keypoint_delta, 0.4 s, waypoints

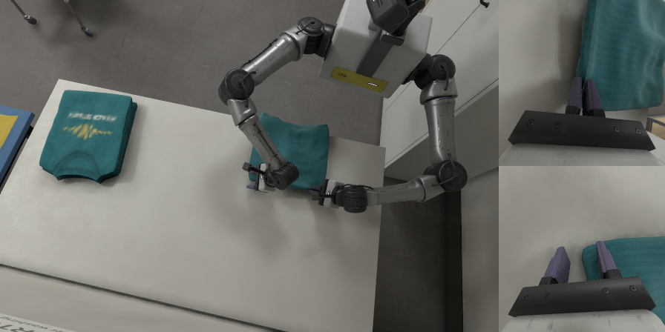R 52 1108 341, -56 81 16, 9 -13 99, 45. L 284 1109 304, -55 75 38, 20 -32 93, 7. Base. Camera 1138, 3 94 34, 100 -3 0

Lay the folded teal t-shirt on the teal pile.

R500506501500499505499500496 L500501501499502495501499503 B500500500
